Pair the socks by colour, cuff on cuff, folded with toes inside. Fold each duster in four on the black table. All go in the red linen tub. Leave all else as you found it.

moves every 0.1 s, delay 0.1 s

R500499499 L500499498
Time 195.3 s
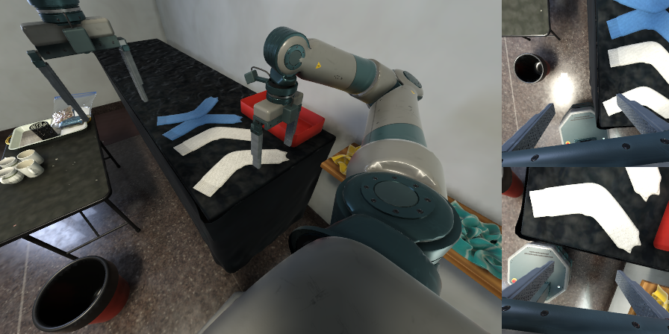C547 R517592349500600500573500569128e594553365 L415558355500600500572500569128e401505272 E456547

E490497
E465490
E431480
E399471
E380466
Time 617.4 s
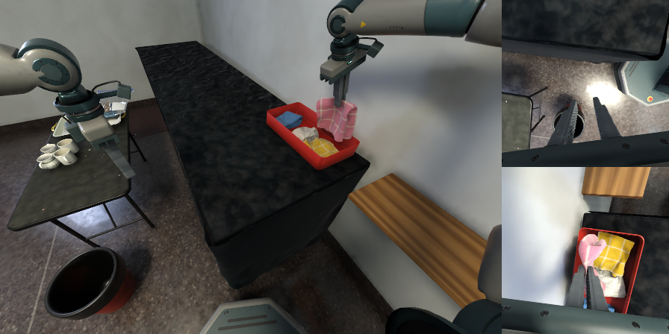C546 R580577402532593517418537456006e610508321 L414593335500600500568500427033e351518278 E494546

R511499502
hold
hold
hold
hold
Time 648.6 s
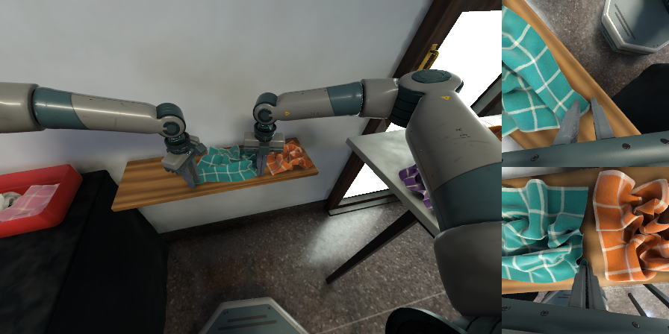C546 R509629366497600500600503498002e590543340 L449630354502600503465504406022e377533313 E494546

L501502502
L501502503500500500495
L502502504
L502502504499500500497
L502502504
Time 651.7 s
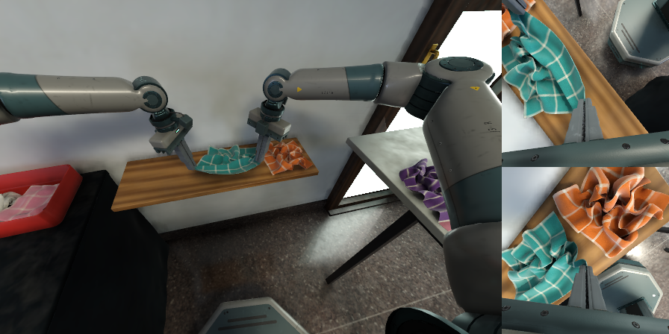C546 R507613369484599496575510434001e596537337 L449614360516599503471508405002e371531307 E494546

R500470501496525505500 L498469501501498495500e493490491
R500468500497521505500 L498467501501495495500e492488489
R499465500498518505500 L498465500501492494500
R499462500499515506500 L497462500501489494500
R499459500499514506500 L496459500501487494500
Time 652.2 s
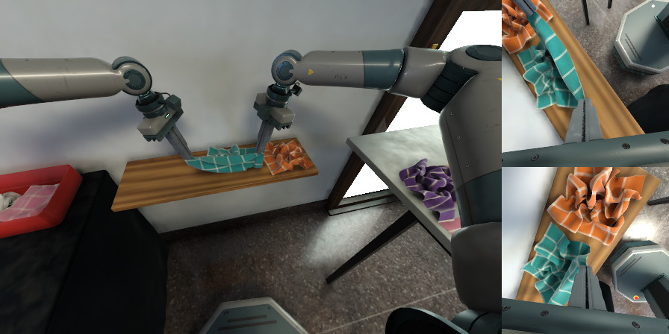C546 R507603369477597498553510416001e600532335 L448603360522597505476511404002e368527303 E494546

R500456501499514506500 L496456500501486494500
R501454501499514506500 L496454500501486494500e492484485
R501454501499513506500 L496454500501486494500e493483485
R500454500499513506500 L496455500501487494500e494482485
R500456500499513506500 L497456500501487494500
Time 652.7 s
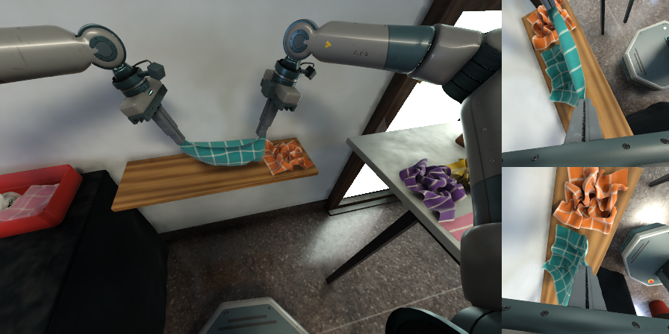C546 R507585370468595502534513407001e604525331 L446585361529595512496513401002e363521296 E494546

R501458501499513506500e507481490 L498458500501487494500
R502461500500511505500 L500461499501490495500
R503464499501508504500 L501464498
R505466496501506503500 L503466496501497497500
R506467493501505503500 L504467494502498498500
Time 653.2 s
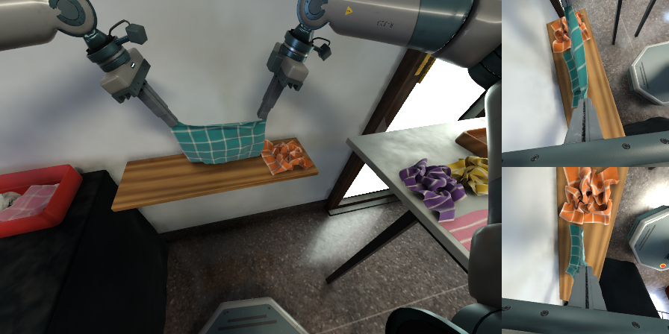C546 R508569370463593507519515403001e607518327 L445569361534593517511514402002e361515291 E494546

R508467490501505503500 L506468491502498497500
R509468487501505503500 L506469489
R511469485501505503500 L508469487501498497500e501487493
R513471483500505503500 L509470486501498498500
R514472481500505503500 L511472485502498498500
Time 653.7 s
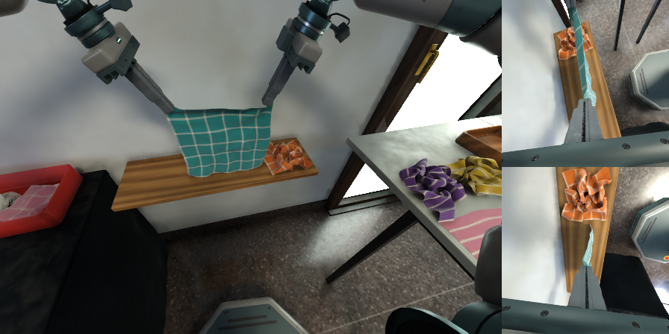C546 R511557366460591511511516402001e612513323 L448557358537591520513516402002e361511288 E494546

R515473479500505502500 L512472483502499498500
R516474477501505502500 L512474482502499497500
R517474476501504502500 L513474481501499497500
R518476475501504503500e521492479 L514476480501498497500
R518478475500504503500 L515478480
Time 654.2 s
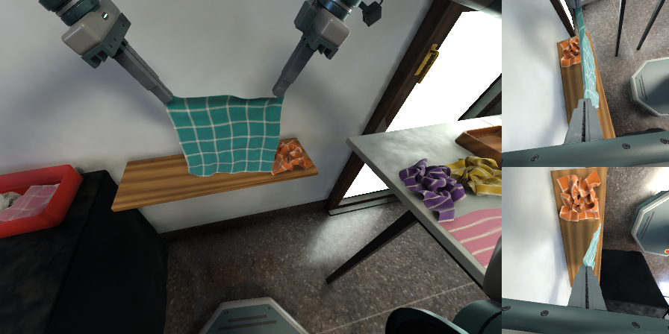C546 R516547359457589514504518402001e619510316 L452547352539589523516518403002e361507285 E494546

R514485481 L512484485501499498500
R508491488500502501500
L502496496
hold
hold
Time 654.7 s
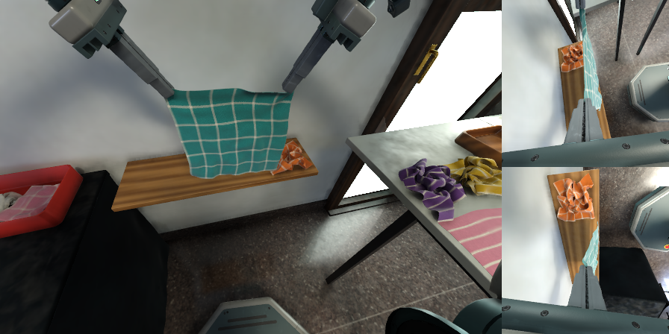C546 R520543353455588516501518402001e625508310 L455543347541588524517518403002e361504283 E494546

hold
hold
B500500501
B500500505
B500501512
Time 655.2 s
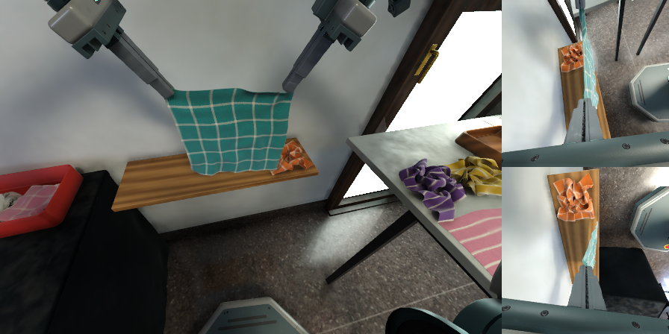C546 R520543353455588516501518402001e625508310 L455543347541588524517518403002e361504283 E494546

B501501521
B501501529
B502501536
B502502543
B502503550
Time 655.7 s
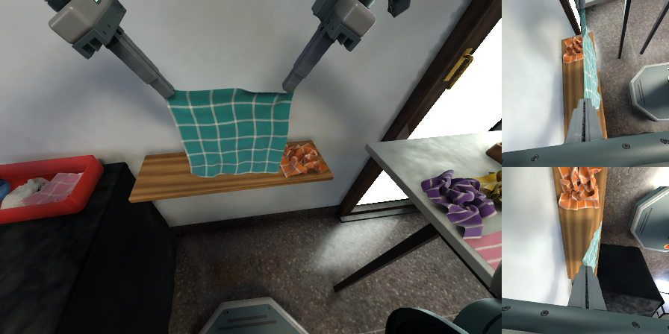C546 R520543353455588516501518402001e626508308 L455543347541588524517518403002e362504285 E494546

B502503556
B502503562
B502503568
B502504573
B503504577
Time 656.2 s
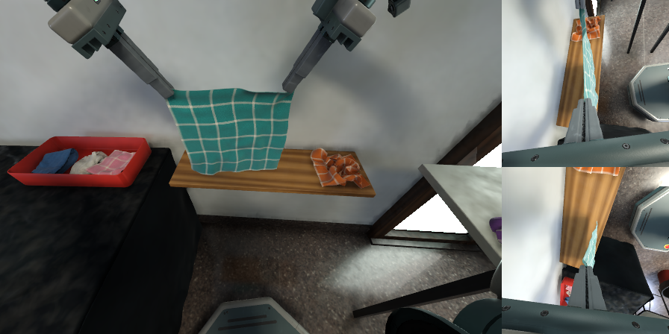C546 R520543353455588516501518402001e627508307 L455543347541588524517518403002e363504286 E494546

B503504580
B503504583
B503504585
B503504587
B503504588
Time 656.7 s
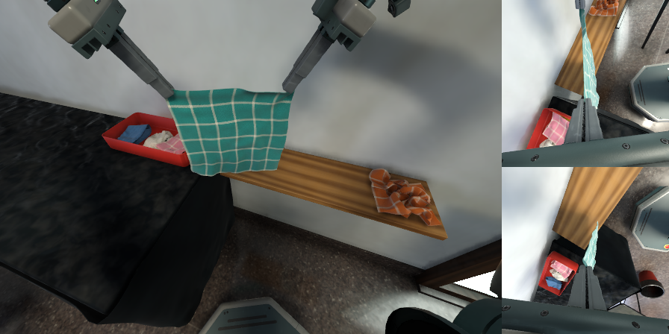C546 R520543353455588516501518402001e625508310 L455543347541588524517518403002e361504283 E494546

B503504588
B503504587
B503504586
B503504584
B503504581
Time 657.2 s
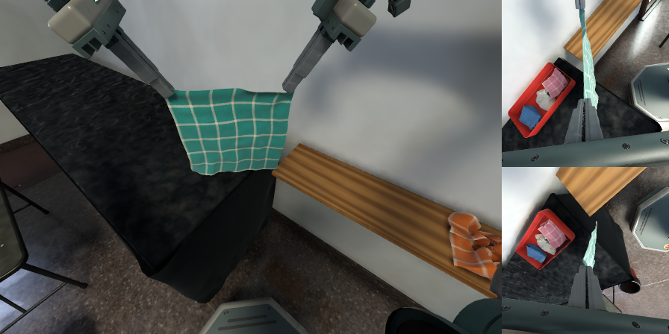C546 R520543353456588516501518402001e628508306 L455543347541588524517518403002e363504287 E494546

B503504577
B503503573
B502503568
B502503563
B502503557
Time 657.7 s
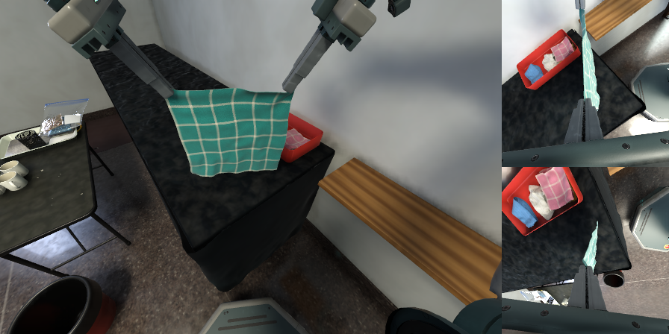C546 R520543353456588516501518402001e627508307 L455543347541588524517518403002e363504286 E494546

B502502551
B502502544
B502502537
B501502530
B500501522
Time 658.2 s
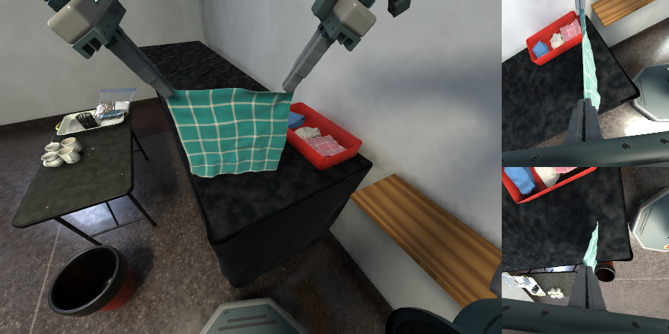C546 R520543353456588516501518402001e625508310 L455543347541588524517518403002e361504283 E494546

B500500514
B500500507
hold
hold
hold
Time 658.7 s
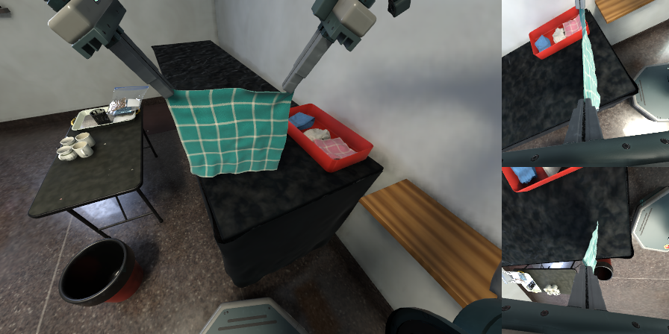C546 R520543353456588516501518402001e625508310 L455543347541588524517518403002e361504283 E494546

hold
R500499521501499500500 L501499516501498500500
R501499543501498500500 L502499533501497500500
R501500562501497500500 L503500547501496500500
R502502568501497500500e474508525 L504502552501495501500e522498526
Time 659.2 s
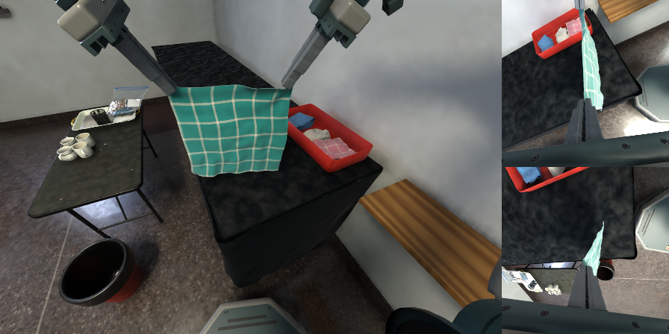C546 R520542361455588516502519402001e623509312 L456542353541588525519519404002e362505286 E494546

R502502567502497500500e473507524 L504502550502494501500e523497524
R502501562503497500500e472506523 L503500547503494501500e522497522
R502501558503497500500e471507523 L503500543503494501500e521499521
R502502556503497500500e470508522 L503502542503494500500e521501521
R502503553503497500500e470508521 L503503540503494501500
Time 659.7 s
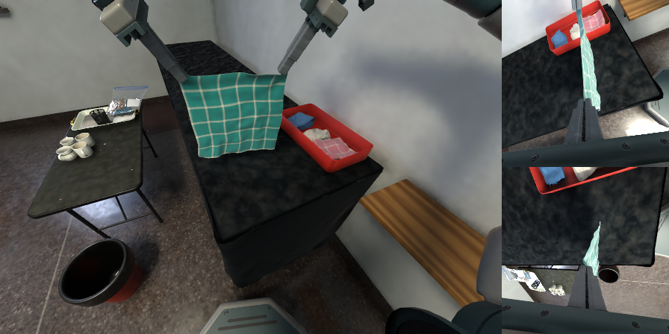C546 R521543385454588515506520402001e613512321 L457543372538588529525520405002e371504294 E494546

R502504550503497500500e470508520 L503503537503494500500
R502503545503497500500e470507519 L502503534503495501500
R502504541503497500500e470507518 L502503530502495500500
R502504537503497500500e471507516 L501504527502495501500
R502506533502497500500e471507515 L502505525502494501500
